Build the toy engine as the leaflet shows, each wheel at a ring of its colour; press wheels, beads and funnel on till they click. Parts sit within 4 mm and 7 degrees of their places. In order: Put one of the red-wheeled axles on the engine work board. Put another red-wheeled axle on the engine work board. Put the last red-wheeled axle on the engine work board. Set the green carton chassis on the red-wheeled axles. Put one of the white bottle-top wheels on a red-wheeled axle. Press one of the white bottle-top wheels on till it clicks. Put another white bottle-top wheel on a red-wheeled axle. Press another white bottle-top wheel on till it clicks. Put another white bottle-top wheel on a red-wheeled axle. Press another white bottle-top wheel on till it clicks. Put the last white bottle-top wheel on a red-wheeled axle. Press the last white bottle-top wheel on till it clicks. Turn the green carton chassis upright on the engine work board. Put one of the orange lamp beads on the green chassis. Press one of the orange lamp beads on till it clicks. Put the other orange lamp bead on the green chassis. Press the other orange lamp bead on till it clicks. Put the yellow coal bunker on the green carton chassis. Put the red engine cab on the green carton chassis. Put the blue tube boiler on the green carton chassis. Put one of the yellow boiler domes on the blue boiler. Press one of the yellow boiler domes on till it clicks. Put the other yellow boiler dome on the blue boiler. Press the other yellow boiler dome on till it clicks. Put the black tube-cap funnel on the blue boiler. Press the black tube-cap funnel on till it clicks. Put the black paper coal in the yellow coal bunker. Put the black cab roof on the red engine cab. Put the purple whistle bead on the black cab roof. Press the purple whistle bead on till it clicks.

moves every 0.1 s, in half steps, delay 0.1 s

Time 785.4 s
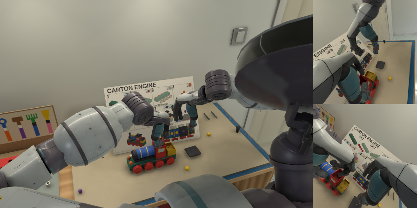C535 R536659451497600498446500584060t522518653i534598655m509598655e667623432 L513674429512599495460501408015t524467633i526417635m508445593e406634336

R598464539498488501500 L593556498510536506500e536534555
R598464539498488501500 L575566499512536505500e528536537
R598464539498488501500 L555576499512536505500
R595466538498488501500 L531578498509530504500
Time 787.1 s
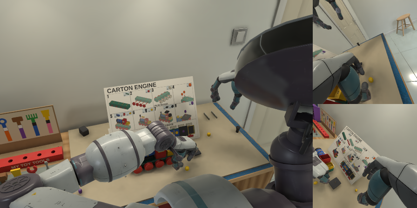C535 R573645465496600496432500574060t521518653i534598655m509598655e699613410 L531702429505600504426507433015t524467633i526417635m508445593e415647344

L509522488501500502500
L511522487
L508518491
L506512494
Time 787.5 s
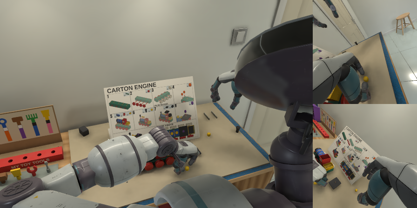C535 R573645465496600496432500574060t521518653i534598655m509598655e699613410 L533707426505600505426507433015t524467633i526417635m508445593e416651343

L502508496
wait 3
L501504502
L501506502
Lt501500501
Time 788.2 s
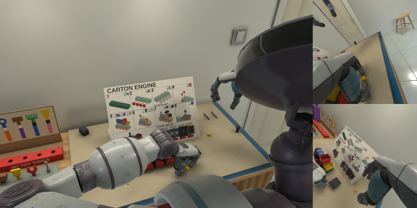C535 R573645465496600496432500574060t521518653i534598655m509598655e699613410 L534708426505600504426506433014t524466633i526417635m508445593e416652343

hold
Lt501500502
hold
hold
L500502500
L499500503
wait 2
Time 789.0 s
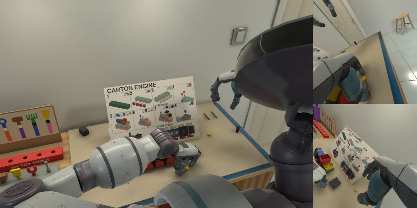C535 R573645465496600496432500574060t521518653i534598655m509598655e699613410 L534708426504600504426506433014t525466634i526417635m508445593e416651343

L500502500
Lt499500500
Lt499498500i500502500
Lt499495499i500505500
hold
Li501505500
Li500505500
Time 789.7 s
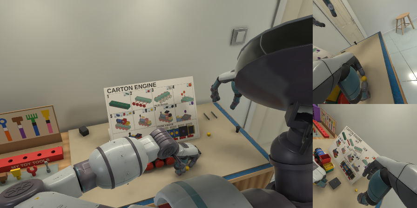C535 R573645465496600496432500574060t521518653i534598655m509598655e699613410 L534708426505600505426506433008t524462633i526422635m508445593e416651343

Li500505500
Lt500498500i500505500
Lt500497500i500505500
Lt501500500i500501499m500500499
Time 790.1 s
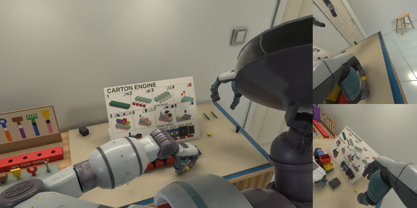C535 R573645465496600496432500574060t521518653i534598655m509598655e699613410 L534708426505600505426507433005t524461633i527426636m508445593e416651343

Lt501498499i501502498m500500498
Lt501496498i501504497m500501496
Lm500500496
L500498500t500494498i500505498m500500496
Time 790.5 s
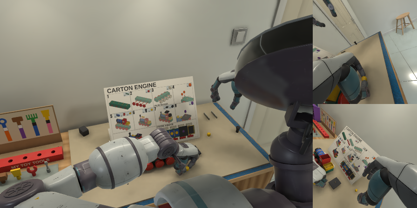C535 R573645465496600496432500574060t521518653i534598655m509598655e699613410 L534708426505600505426507433003t524461633i527428635m508446590e416652343

L500490500m501500496
L500480500500498500500m501500496e495486503
L500462500500492500500t501495498m500500496e494482506
L500442500500488500500i501505498m500500496e494480506
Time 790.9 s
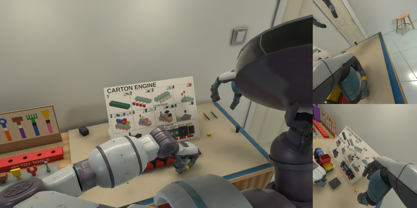C535 R573645465496600496432500574060t521518653i534598655m509598655e699613410 L533705426505600505427507432003t524460633i527428635m509446585e416649344

L497422499500484500500e493476508
L491410500500478500500m500500496e492468509
L476414502500474500500
L457422506500472500500
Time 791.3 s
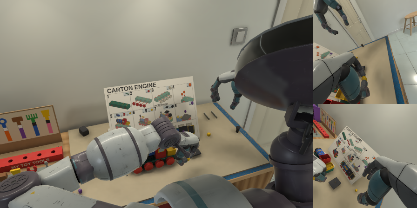C535 R573645465496600496432500574060t521518653i534598655m509598655e699613410 L533691426504600505435507424003t524460633i527428635m509446582e415645345

L433442508498472501500m500499498
L414456510498472501500
L401470512500472500500e465466442
L392482513500472500500e466468436
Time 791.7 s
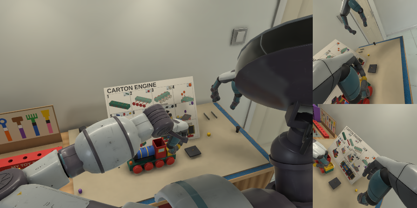C535 R573645465495600496432500574060t521518653i534598655m509598655e699613409 L520677428503600506452507412003t524460633i527428635m509445579e409638339

L393494515501472502500e469476437
L399504513499474503500
L416512511500476500500
L434516510500482500500
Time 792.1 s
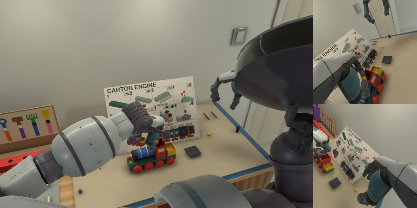C535 R573645465496600496432500574060t521518653i534598655m509598655e699613409 L497675431502600506471507405003t524460633i527428635m509445578e403633326

L457520506501488502500
L477518504501492502500
L492514502
L498508501
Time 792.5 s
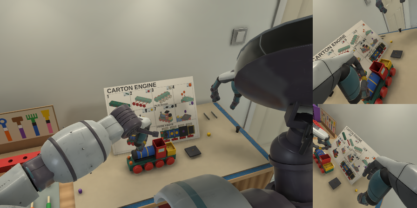C535 R573645465496600496432500574060t521518653i534598655m509598655e699613410 L487679432501600507481507402003t524460633i527428635m509445578e401634320

hold
hold
L500500500
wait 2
L500504500
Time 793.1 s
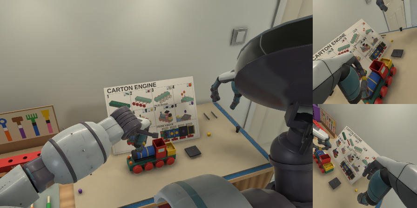C535 R573645465496600496432500574060t521518653i534598655m509598655e699613410 L487680432501600507481507402003t524460633i527428635m509445578e401634320

L500510500
L500512500499500498500
L500510500
hold
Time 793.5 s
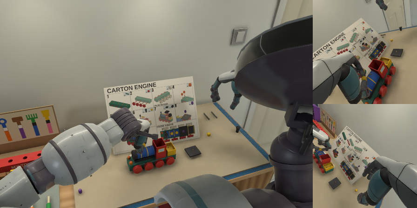C535 R573645465496600496432500574060t521518653i534598655m509598655e699613410 L487682432502600506481507402003t524460633i527428635m509445578e401635319

hold
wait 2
L499500498502500499500
L499502498
L499504498
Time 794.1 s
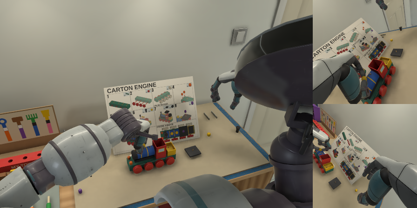C535 R573645465496600496432500574060t521518653i534598655m509598655e699613410 L487682432502600507481507402003t524460633i527428635m509445578e401635319

L500506500
L500510500
L500510500
L500506500
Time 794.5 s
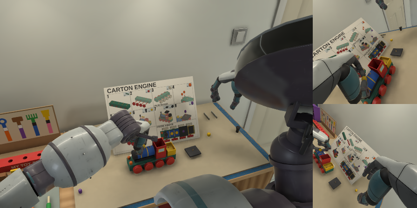C535 R573645465496600496432500574060t521518653i534598655m509598655e699613410 L487684432502600507481507402003t524460633i527428635m509445578e401636318

L500502500
hold
hold
Lt501497499i500502499
Lt500501500i500501500
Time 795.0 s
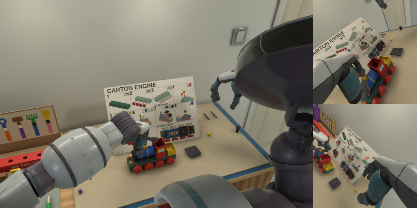C535 R573645465496600496432500574060t521518653i534598655m509598655e699613410 L487684432502600507481507402003t524460633i527428635m509445578e401636318

Li500499500
Lt500501500
Lt500501500i500499500
Li500499500
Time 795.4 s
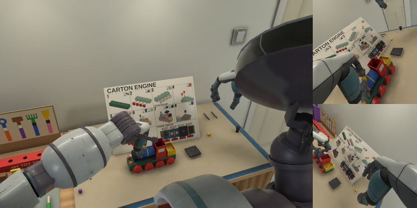C535 R573645465496600496432500574060t521518653i534598655m509598655e699613410 L487684432502600507481507402005t524461633i527427635m509445578e401636318

Lt500505500i499494500m500500501
Li499493500m500501507
Lt500503500m500502509
Lt501500500m500502509
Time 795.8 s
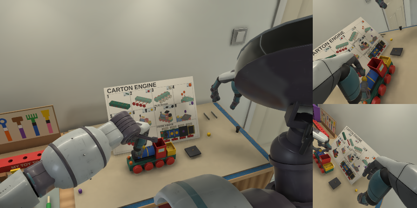C535 R573645465496600496432500574060t521518653i534598655m509598655e699613410 L487684432502600507481507402011t524465633i526422635m509445580e401636318

L500498500t501498500m500500507
L500494500m500499505
L500484500t500499500m500499504
L501472497e497482502
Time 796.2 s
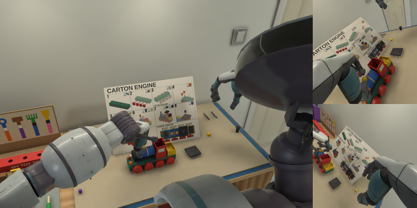C535 R573645465496600496432500574060t521518653i534598655m509598655e699613410 L487684432502600507481507402011t524465633i526419635m509446591e401636318

L501474497
L501486497
hold
hold
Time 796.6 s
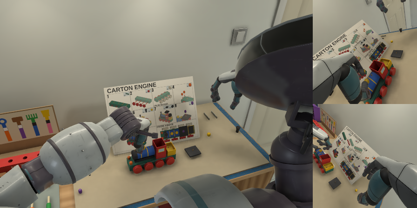C535 R573645465496600496432500574060t521518653i534598655m509598655e699613409 L487679431502600507481508402011t524464633i526419635m509446593e401633318

hold
Lt500498500i501504500
Lt500496500i501505500
Li501505500
Li500505500
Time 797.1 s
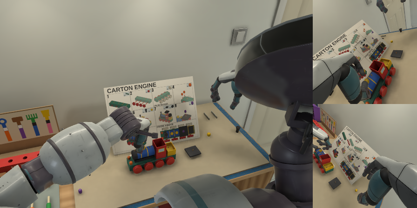C535 R573645465496600496432500574060t521518653i534598655m509598655e699613409 L487679431502600507481507402007t524462633i527423635m509446593e401633318

Lt500498500i500505500
Lt499498500i500505500
Lt500497500i501505500
Lt500496500i501505500
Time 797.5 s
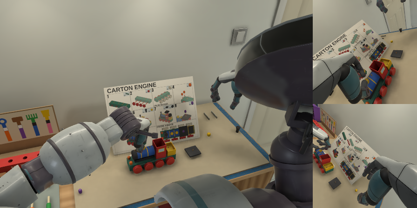C535 R573645465496600496432500574060t521518653i534598655m509598655e699613409 L487679431502600507481507402002t524459633i527429636m509446593e401633318

Lt500496500i500505500
Lt500496500i500504500
Lt500496500
Lt500496500
